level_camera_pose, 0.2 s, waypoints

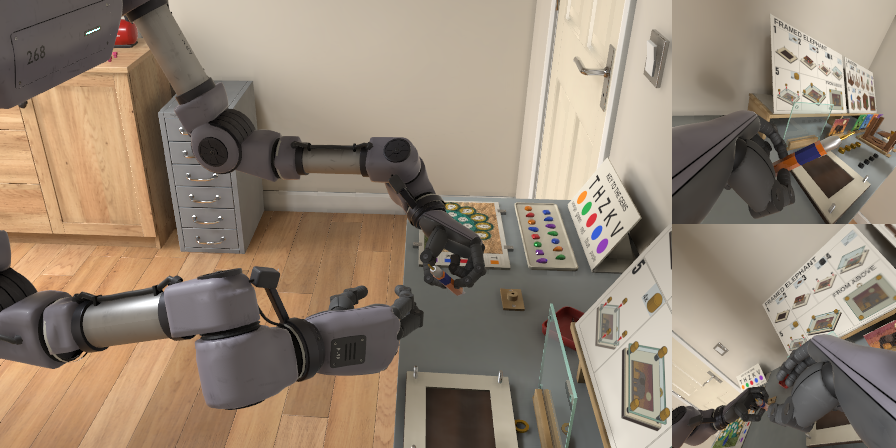R 39 484 688, 24 23 94, 97 0 -25, 32, tips 15 23 125, 23 70 126, 5 71 125, -11 40 66, -27 38 59. L 158 607 872, -20 61 -76, -93 12 34, 3, tips 14 -33 107, 22 -56 109, 5 -44 63, -12 -42 56, -28 -40 51. Base. Camera 712, -1 49 87, 100 3 0
R510621422524523594597500475032t500500500i500500500m500500500r500500500l500500500 L540652468480561424407512534003t500500500i500500500m500500500r500500500l500500500 B500500500

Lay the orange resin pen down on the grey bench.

R500616421526531591596500472032t500499500l500500499 L541660478486583447411512543000t503493497i499507496r500499500
